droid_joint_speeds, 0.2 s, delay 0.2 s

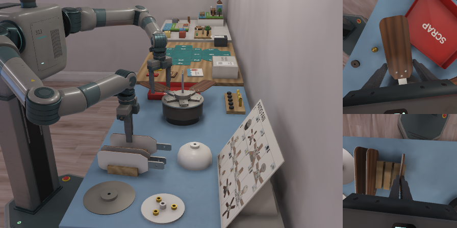R joints 70 31 -84 107 -107 90 -114, 553 -114 75, 0 1 -100, -16 99 1, 5. L joints 83 67 -98 119 -100 79 -158, 491 379 107, 0 0 -100, 52 86 0, 92. Torso joints 713. Base. Camera 1149 -1207 771, -32 85 -43, 94 35 -1

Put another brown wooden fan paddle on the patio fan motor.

[0.00, 0.00, 0.00, 0.00, 0.00, 0.00, 0.00, 1.00, 0.00, 0.00, 0.00, 0.00, 0.00, 0.00, 0.00, 0.28, 0.000, 0.000, 0.000, 0.00]
